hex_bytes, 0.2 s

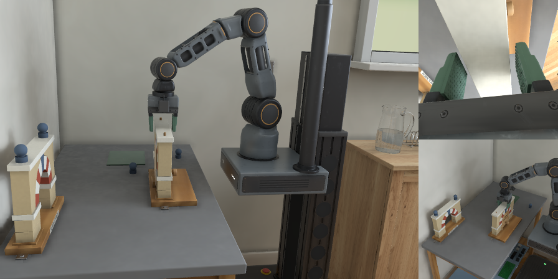R -139 296 1268, 0 100 0, 99 0 17, 62. Base. Camera 510, 1 25 97, 100 -5 0

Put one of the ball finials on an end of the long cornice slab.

8118036F57F87F480057D800800800
